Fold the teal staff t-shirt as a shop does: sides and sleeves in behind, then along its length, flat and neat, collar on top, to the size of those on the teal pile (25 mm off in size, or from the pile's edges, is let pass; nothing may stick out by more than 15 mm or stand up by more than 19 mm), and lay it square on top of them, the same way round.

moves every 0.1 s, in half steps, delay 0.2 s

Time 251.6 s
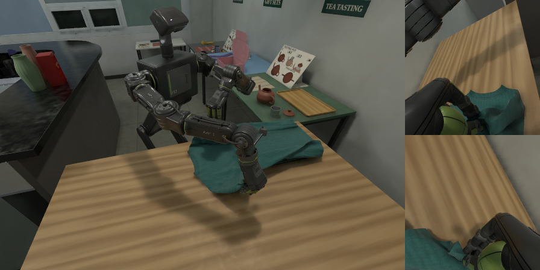C539 R536640353476594524566534433000t515538625i521551625m505550626r488547622l472549610e464588393 L509621433500600500570500571000t516465626i522449626m508449627r488453622l472451609e558611503

L513518459498496500500
L513524459
L513528459
L511532459
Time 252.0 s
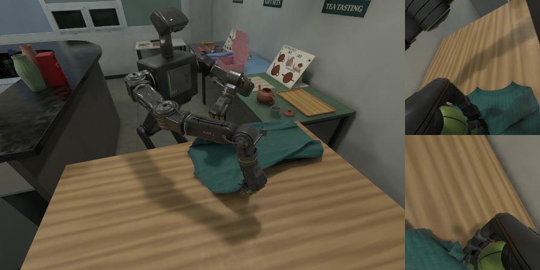C539 R536640353476594524566534433000t515538625i521551625m505550626r488547622l472549610e464588393 L512625423500600500568500573000t516465626i522449626m508449627r488453622l472451609e556612499

L511538461500498498500
L510542466
L508544468500498500500
L507544472
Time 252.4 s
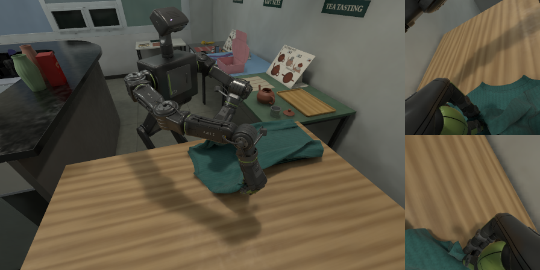C539 R536640353476594524566534433000t515538625i521551625m505550626r488547622l472549610e464588393 L514633414500600500568500573000t516465626i522449626m508449627r488453622l472451609e552614495

L508542476498498500500
L505540481
L505540485
L504538487500498500500
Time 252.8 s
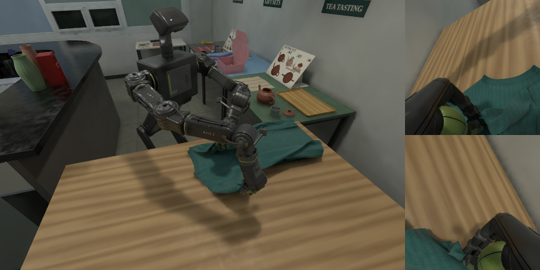C539 R536640353476594524566534433000t515538625i521551625m505550626r488547622l472549610e464588393 L516644407500600500567500574000t516465626i522449626m508449627r488453622l472451609e549618493

L502536489
L503532491
L503526495
L502514500498498498500
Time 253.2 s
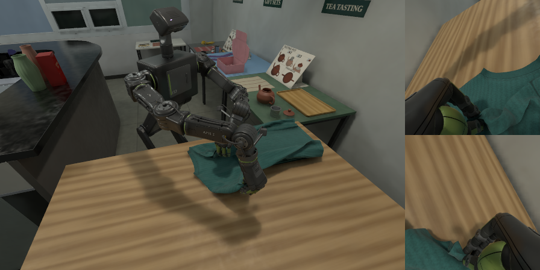C539 R536640353476594524566534433000t515538625i521551625m505550626r488547622l472549610e464588393 L517652404500600501566500575000t516465626i522449626m508449627r488453622l472451609e547620492

hold
L498498502500500500500
hold
hold
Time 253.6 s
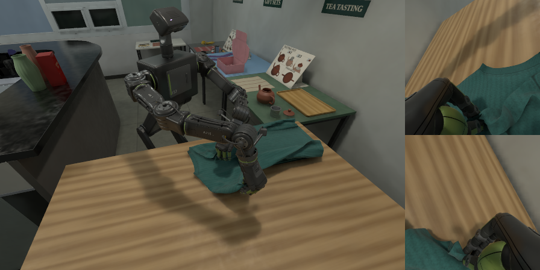C539 R536640353476594524566534433000t515538625i521551625m505550626r488547622l472549610e464588393 L517655404500600500566500575000t516465626i522449626m508449627r488453622l472451609e546621493

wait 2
Lt503462481i497520490m497512493r500499500l500499500
Lt501477490i498508496m497503496r499492501l498492501
Lt499504499i499487501m497485500r499481501l497479502
Lt499521499i500478500m499473499r499472501l500473500
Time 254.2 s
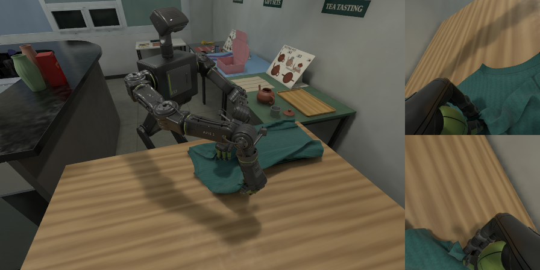C539 R536640353476594524566534433000t515538625i521551625m505550626r488547622l472549610e464588393 L517655403500600500566500575001t516464625i521448626m507448627r487451622l472449610e546621492

Lt500526500i500477499m498475499r500476499
Lt500519500i500483499r501486498
Lt500507499r501494499l501493499
Lt500501500m500499500
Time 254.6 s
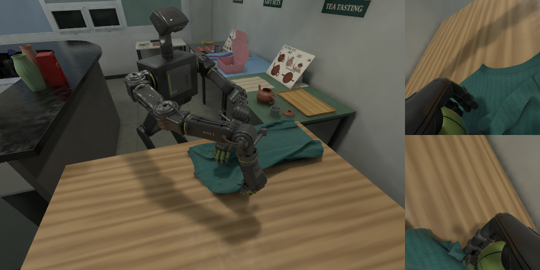C539 R536640353476594524566534433000t515538625i521551625m505550626r488547622l472549610e464588393 L517655403500600500566500575048t515485625i521424626m504421625r487422622l472423610e546621492

hold
Lt500499500
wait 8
L500496502
L498490500
L498482498
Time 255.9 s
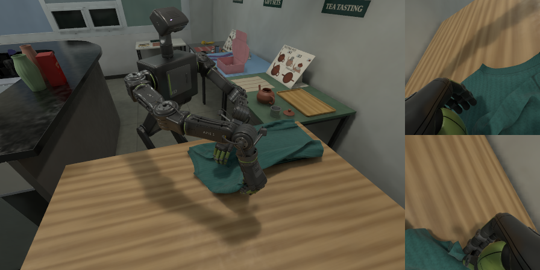C539 R536640353476594524566534433000t515538625i521551625m505550626r488547622l472549610e464588393 L517655403500600500566500575050t515485624i521421626m504420625r487420622l472418609e546621492

L498476500
L498474502
L498470502
L501468504
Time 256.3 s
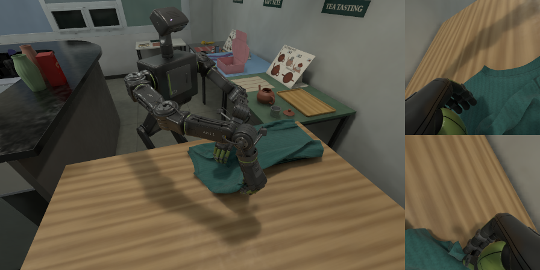C539 R536640353476594524566534433000t515538625i521551625m505550626r488547622l472549610e464588393 L517652403500600500566500575050t515485624i521421625m504420625r487420622l472418609e546619491

L501470506
L503470508
L503470508
L506474509
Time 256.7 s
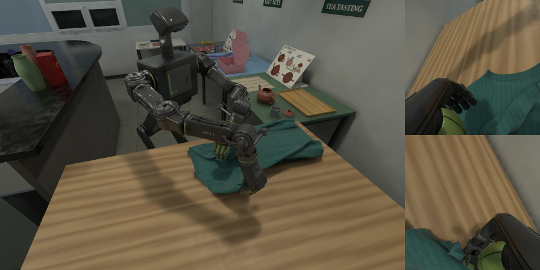C539 R536640353476594524566534433000t515538625i521551625m505550626r488547622l472549610e464588393 L517646403500600500566500575050t515485624i521421625m504420625r487420622l472418609e548617491

L506478509
L504482509
L501488508
hold
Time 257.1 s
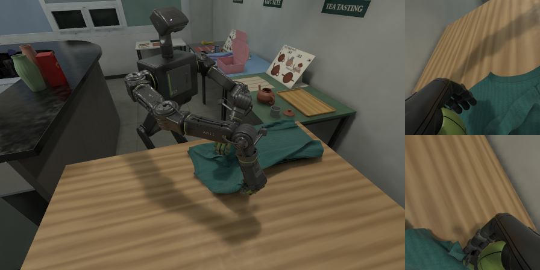C539 R536640353476594524566534433000t515538625i521551625m505550626r488547622l472549610e464588393 L519641405500600500566500575050t515485624i521421625m504420625r487420622l472418609e549615491

hold
hold
L499498506500494500500
L500498512500486500500
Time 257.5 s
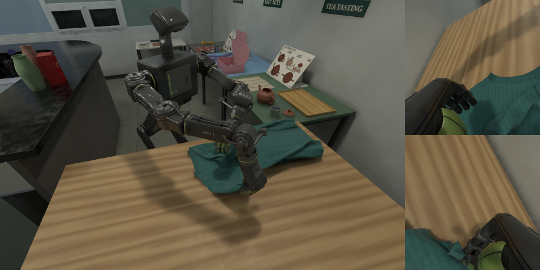C539 R536640353476594524566534433000t515538625i521551625m505550626r488547622l472549610e464588393 L519640405500600500566500575050t515485624i521421625m504420625r487420622l472418609e549615492

L501498516500482500500
L501498518500480500500
L501500518500478500500
L499498518498476500500
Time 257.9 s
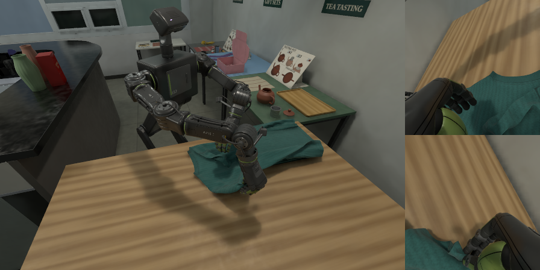C539 R536640353476594524566534433000t515538625i521551625m505550626r488547622l472549610e464588393 L519640408500600500556500583050t515485624i521421625m504420625r487420622l472418609e551616495

L500498520498474500500
L500498520500474500500e512502520
L500498520500472500500
L500496520500470500500
